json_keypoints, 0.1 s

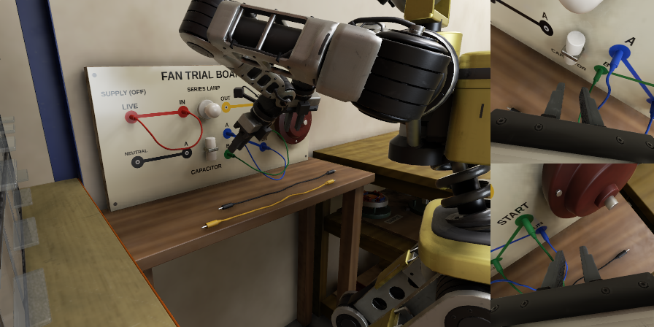R 402 -243 166, 37 -34 -86, -67 -75 0, 26. L 483 -48 134, 68 -1 -74, -1 -100 1, 26. Base. Camera -12 644 329, 54 -80 -28, -83 -55 -3
{"right": {"points": [356.7, -202.1, 269.8, 416.9, -225.7, 166.1, 386.4, -259.7, 166.3]}, "left": {"points": [401.8, -47.0, 222.3, 482.8, -71.3, 134.1, 483.4, -25.6, 133.9]}, "base": [0.0, 0.0, 0.000]}

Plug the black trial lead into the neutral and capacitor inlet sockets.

{"right": {"points": [342.1, -205.4, 253.4, 399.9, -241.2, 151.9, 364.4, -270.0, 152.1]}, "left": {"points": [401.4, -34.8, 217.7, 483.5, -47.7, 128.2, 477.6, -2.3, 128.0]}}
